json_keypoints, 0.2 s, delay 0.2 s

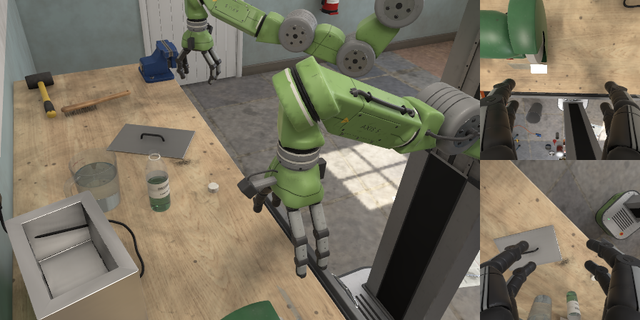R 495 -547 1130, 0 -1 -100, -70 71 0, 85, tips 18 -54 147, 18 47 147, -18 47 147, -18 -47 147. L 602 203 1194, 0 0 -100, 0 -100 0, 126, tips 18 74 147, 18 -74 147, -18 -74 147, -18 74 147. Camera 871 586 1683, -34 -73 -60, -91 41 2
{"right": {"points": [494.7, -546.5, 1250.1, 531.6, -584.5, 1130.4, 457.8, -510.2, 1129.9], "thumb": [18.4, -53.7, 147.0], "index": [18.4, 47.1, 147.0], "middle": [-18.4, 47.1, 147.0], "ring": [-18.4, -47.2, 147.0]}, "left": {"points": [602.4, 203.0, 1314.4, 602.1, 130.2, 1194.3, 602.1, 276.3, 1194.6], "thumb": [18.4, 74.0, 146.6], "index": [18.4, -74.1, 146.5], "middle": [-18.4, -74.1, 146.5], "ring": [-18.4, 74.1, 146.5]}}

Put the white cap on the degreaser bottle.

{"right": {"points": [509.7, -453.4, 1203.5, 546.7, -460.9, 1083.4, 472.2, -445.4, 1083.6], "thumb": [18.4, -39.5, 147.0], "index": [18.4, 32.3, 147.0], "middle": [-18.4, 32.3, 147.0], "ring": [-18.4, -32.4, 147.0]}, "left": {"points": [602.4, 202.7, 1314.4, 602.3, 129.7, 1194.3, 602.3, 275.8, 1194.5]}}
